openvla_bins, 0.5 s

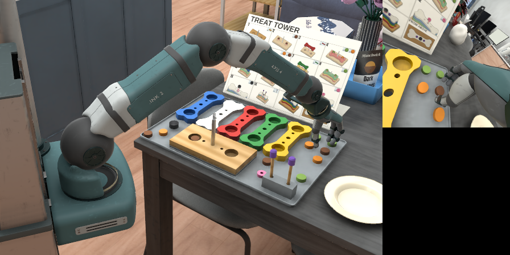R 399 42 1411, -3 84 53, 90 -21 38, 39, tips 15 20 125, 24 73 125, 7 74 125. Base. Camera 834, 2 -84 -54

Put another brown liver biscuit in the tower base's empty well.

132 134 130 128 128 128 103 128 128 128 128 128 128 128 128 128 128 128 128
